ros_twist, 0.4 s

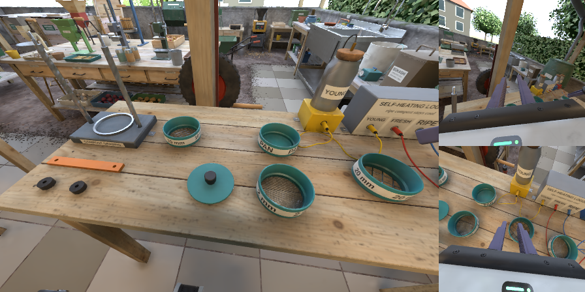R 391 -335 1049, 54 13 -83, 22 -97 0, 30. L 425 394 1247, 80 -59 -10, -51 -76 41, 30. Base. Camera 152 9 1216, 71 8 -70, 11 -99 0

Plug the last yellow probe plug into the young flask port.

finished: true
